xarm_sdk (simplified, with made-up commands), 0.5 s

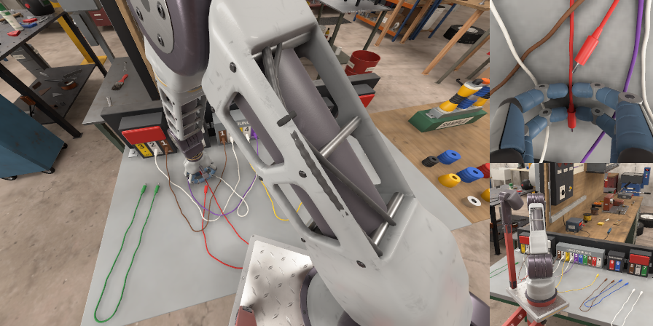R 525 474 -2, 1 1 -100, -77 64 0, 4, tips 18 -11 130, 18 9 130, -18 12 131, -18 -13 131. Base. Head 16 55. Camera 242 210 594, 55 16 -82, 28 -96 0
arm.set_servo_cartesian([525.2, 474.0, -2.2, 180.0, 1.0, -129.9])
arm.set_gripper_position(29)
arm.move_thumb(18.5, -11.4, 130.4)
arm.move_index(18.4, 8.9, 130.4)
arm.move_middle(-18.4, 12.1, 131.3)
arm.move_ring(-18.4, -12.7, 131.3)
base.move(0.0, 0.0, 0.0)
head.move(16.2, 55.1)

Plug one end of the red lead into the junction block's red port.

arm.set_servo_cartesian([525.2, 474.0, -3.2, 180.0, 0.9, -129.9])
arm.set_gripper_position(0)
arm.move_thumb(18.5, -6.4, 130.4)
arm.move_index(18.4, 1.1, 129.5)
arm.move_middle(-18.4, 11.0, 129.4)
arm.move_ring(-18.4, -10.4, 129.5)
base.move(-0.1, -0.1, 0.0)
